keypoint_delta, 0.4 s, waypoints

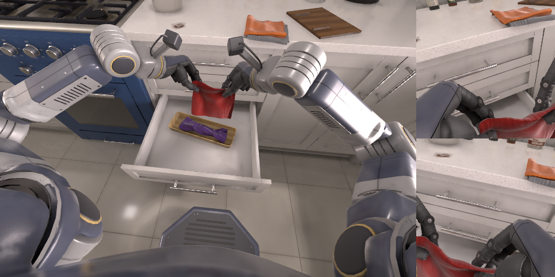R 56 328 381, -48 87 15, 18 -6 98, 0, tips 15 37 125, 25 50 125, 4 52 126, -10 43 56, -22 42 51. L -37 327 398, 50 87 -4, -18 6 -98, 0, tips 16 -41 123, 24 -54 125, 6 -53 124, -10 -43 56, -22 -42 51. Base. Head 6 57. Camera 703, 0 84 54, 100 0 0

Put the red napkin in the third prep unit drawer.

R504648440500500495501502495t503523491i496489495m502489494r500500500l500500500 L506648450495500483497502483t501483493i498510496m499507497r500500500l500500500 B500500500
